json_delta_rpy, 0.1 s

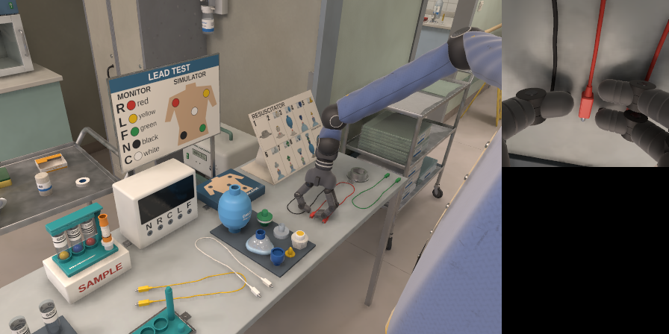R 684 -385 7, -5 22 -97, -96 -29 -1, 21, tips 0 -22 159, 15 21 160, -15 21 160. Base. Camera 31 584 862, 61 -61 -50, -69 -72 2

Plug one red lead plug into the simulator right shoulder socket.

{}
